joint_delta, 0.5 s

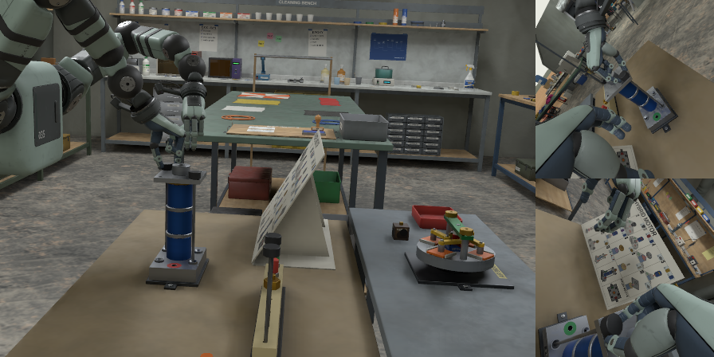R joints 144 18 59 132 43 6 -7, 400 -16 235, 0 0 -100, 87 49 0, 11, tips 11 23 104, 12 55 105, 5 38 53, -8 37 47. L joints 145 57 46 121 39 -32 -89, 413 172 251, 0 0 -100, -26 97 0, 52, tips 12 -7 105, 20 -71 105, 5 -71 105, -9 -34 55. Torso joints 709. Base. Camera 677 -1355 502, -4 98 -21, 100 5 4

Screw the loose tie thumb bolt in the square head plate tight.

R500498502498498498501509t503493500i500507499m500499505r500499504 L499499500499499500500501t500500500i500499500m500499500r500500500
